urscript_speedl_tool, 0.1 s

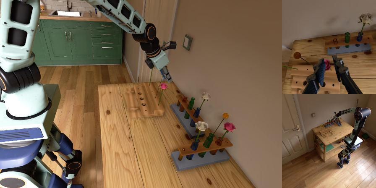R 164 374 680, 50 80 33, 45 9 -89, 24. Base. Camera 1491, 5 58 81, 100 -9 0

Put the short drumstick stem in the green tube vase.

speedl(in_tool([0.015, -0.201, 0.009, 0.09, -0.19, -0.04]), a=5)
rq_move(211)
set_base([0.000, 0.000, 0.00])
